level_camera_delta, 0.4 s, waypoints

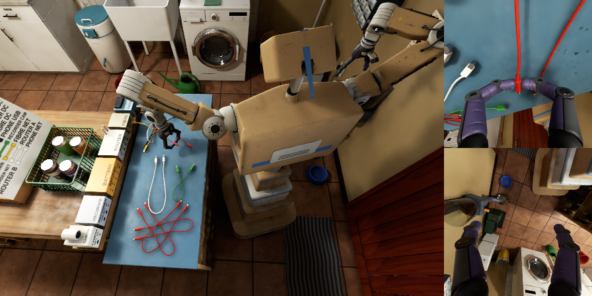R 594 812 850, 0 100 0, -97 0 -24, 126, tips 0 -74 146, 0 74 147. L -278 1045 594, 21 97 -13, 53 0 85, 6, tips 0 12 129, 0 -11 130. Base. Camera 1077, -3 88 48, 100 3 0

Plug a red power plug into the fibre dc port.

R500500500500500500500 L478488514497429500494t500488493i500518488 B500500500
